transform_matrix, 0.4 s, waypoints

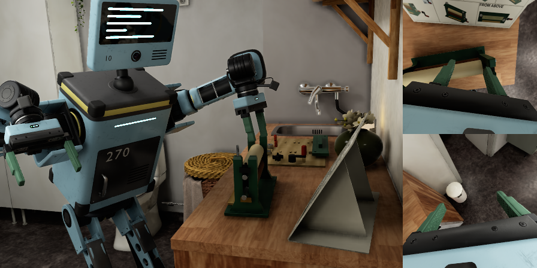R 464 -442 1140, 70 -5 -71, -8 -100 0, 110. L 557 157 1114, 23 3 -97, 15 -99 1, 62. Base. Camera 1283 -782 1381, -70 68 -21, 70 71 -6
right matrix: 0.709 -0.080 0.700 0.464 -0.058 -0.997 -0.055 -0.442 0.702 -0.002 -0.712 1.140; gripper: 0.110
left matrix: 0.961 0.150 0.233 0.557 0.148 -0.989 0.028 0.157 0.235 0.007 -0.972 1.114; gripper: 0.062
base: 0.000 0.000 0.000

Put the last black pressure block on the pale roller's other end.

right matrix: 0.710 -0.080 0.700 0.464 -0.058 -0.997 -0.055 -0.442 0.702 -0.001 -0.712 1.140
left matrix: 0.957 -0.273 0.096 0.560 -0.272 -0.962 -0.031 0.234 0.101 0.003 -0.995 1.062
